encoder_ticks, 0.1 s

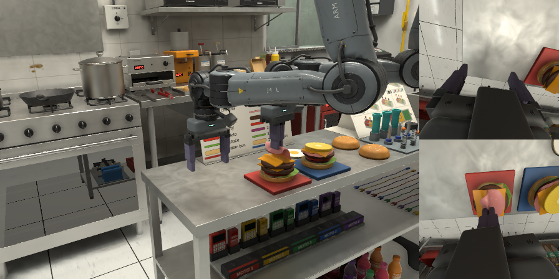R joints 2 -4 -53 90 -10 -94 57, 275 99 923, 0 0 -100, 11 -99 0, 4. L joints -21 -10 23 114 -18 -91 -6, 284 329 916, 0 0 -100, 1 -100 0, 94. Torso joints 630. Base. Camera -453 735 1246, 83 -46 -30, -50 -87 -3
2071,2005,1441,3069,1935,976,2695,4,1813,1940,2308,3344,1841,1010,1979,94,630,0,0,2048

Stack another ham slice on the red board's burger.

2090,1980,1417,3012,1946,1005,2710,6,1813,1939,2308,3344,1841,1010,1978,94,630,0,0,2048
